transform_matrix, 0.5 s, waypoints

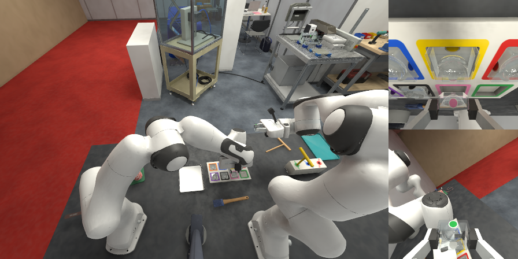R 489 -318 1104, 3 98 -17, 88 -11 -46, 39. L 338 -224 861, -41 -6 -91, 15 -99 0, 39. Camera -83 4 1730, 65 4 -76, 6 -100 0
right matrix: 0.473 0.880 0.035 0.489 0.136 -0.112 0.984 -0.318 0.870 -0.461 -0.173 1.104; gripper: 0.039
left matrix: 0.899 0.146 -0.413 0.338 0.134 -0.989 -0.057 -0.224 -0.417 -0.004 -0.909 0.861; gripper: 0.039

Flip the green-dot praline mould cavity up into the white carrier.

right matrix: 0.440 0.898 0.002 0.479 0.000 -0.002 1.000 -0.319 0.898 -0.440 0.000 1.110; gripper: 0.000
left matrix: 0.836 0.151 -0.528 0.338 0.126 -0.989 -0.083 -0.223 -0.535 0.003 -0.845 0.858; gripper: 0.001
